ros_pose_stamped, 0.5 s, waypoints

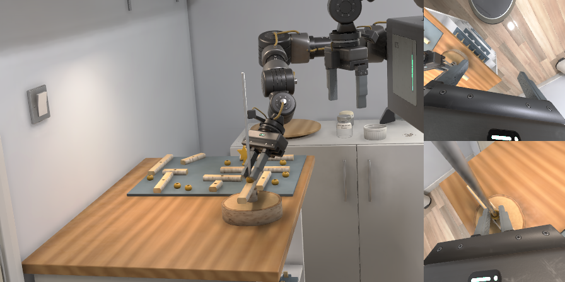R 567 106 113, 49 52 -70, 73 -69 0, 20. L 341 259 322, 0 0 -100, -34 94 -1, 110. Base. Camera 638 1720 611, 1 -97 -24, -100 1 -8
right_pose: {position: {x: 0.5667, y: 0.1062, z: 0.1130}, orientation: {x: -0.846, y: -0.365, z: -0.358, w: 0.153}}
right_gripper: {position: 0.0203}
left_pose: {position: {x: 0.3408, y: 0.2590, z: 0.3218}, orientation: {x: -0.174, y: 0.985, z: -0.002, w: 0.001}}
left_gripper: {position: 0.1100}
base: {forward: 0.0000, left: 0.0000, turn_left: 0.000}

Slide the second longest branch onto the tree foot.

right_pose: {position: {x: 0.5654, y: 0.1051, z: 0.1090}, orientation: {x: -0.848, y: -0.367, z: -0.353, w: 0.151}}
right_gripper: {position: 0.0393}
left_pose: {position: {x: 0.3416, y: 0.2591, z: 0.3217}, orientation: {x: -0.174, y: 0.985, z: -0.002, w: 0.001}}
